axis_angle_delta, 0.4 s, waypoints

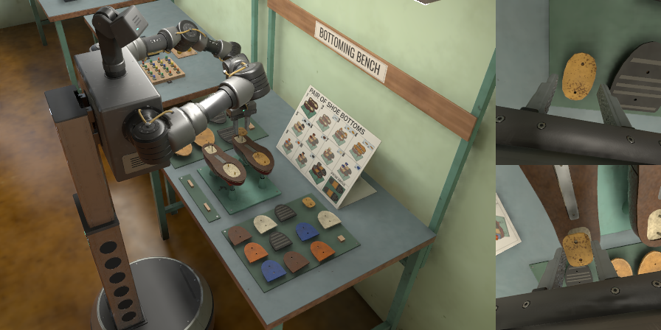R 501 63 170, 0 -1 -100, -100 -5 0, 37. L 635 413 40, 0 0 -100, -100 6 0, 58. Base. Camera -173 -1308 1315, 34 67 -66, 89 -45 0

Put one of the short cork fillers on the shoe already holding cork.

right position: -0.3 0.6 -0.6; rotation: 0.96 -0.28 -0.03 0.2; gripper: 3.6
left position: 0.0 0.0 0.0; rotation: 0.72 -0.60 0.34 0.2
